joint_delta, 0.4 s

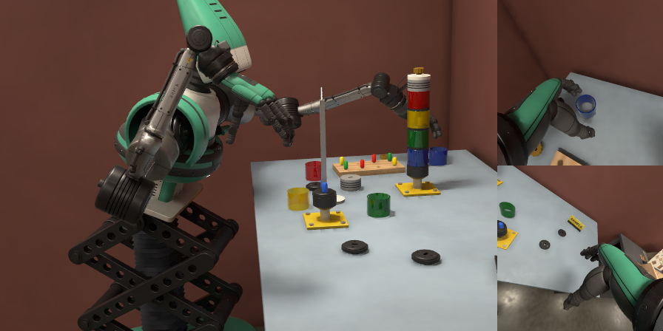R joints 27 75 53 124 91 -115 24, 379 -400 280, 0 0 -100, 100 0 0, 96, tips 15 -12 123, 21 106 124, 4 106 125, -13 107 122, -28 104 102. L joints 74 55 -37 86 37 -77 84, 720 413 90, 40 -25 -88, -52 -86 1, 83, tips 15 2 125, 23 -96 125, 6 -96 125, -10 -40 66, -21 -39 59. Torso joints 92. Base. Camera 671 -1636 580, -24 93 -27, 97 23 -6

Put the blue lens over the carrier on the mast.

Rt500500500i500500500r500500500 L504478496426477544483502t500501500i500500500m500500500r500500500l500500500 B500500500
